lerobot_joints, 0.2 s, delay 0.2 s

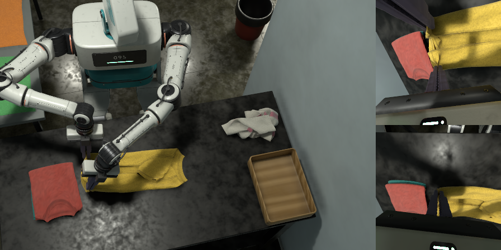R joints 115 38 -109 115 -86 81 -106, 446 -162 85, 20 -9 -98, 1 100 -9, 6. L joints 98 -10 -97 42 110 -69 -128, 576 -154 85, 11 -36 -93, 0 93 -37, 3. Torso joints 199. Base. Camera 1182 7 1882, -41 12 -90, 13 99 7
{"right_j1.pos": 115.2, "right_j2.pos": 37.7, "right_j3.pos": -108.8, "right_j4.pos": 114.6, "right_j5.pos": -85.7, "right_j6.pos": 81.0, "right_j7.pos": -106.0, "right_grip.pos": 5, "left_j1.pos": 97.7, "left_j2.pos": -10.5, "left_j3.pos": -97.3, "left_j4.pos": 42.3, "left_j5.pos": 109.9, "left_j6.pos": -69.1, "left_j7.pos": -127.9, "left_grip.pos": 2, "t1.pos": 198.7, "forward.pos": 0.0, "left.pos": 0.0, "turn_left.pos": 0.0}

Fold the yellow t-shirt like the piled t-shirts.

{"right_j1.pos": 116.4, "right_j2.pos": 35.8, "right_j3.pos": -106.6, "right_j4.pos": 113.3, "right_j5.pos": -83.5, "right_j6.pos": 82.2, "right_j7.pos": -105.9, "right_grip.pos": 5, "left_j1.pos": 99.0, "left_j2.pos": -7.3, "left_j3.pos": -95.3, "left_j4.pos": 44.7, "left_j5.pos": 110.6, "left_j6.pos": -70.9, "left_j7.pos": -129.0, "left_grip.pos": 0, "t1.pos": 198.7, "forward.pos": -0.1, "left.pos": 0.0, "turn_left.pos": 0.0}
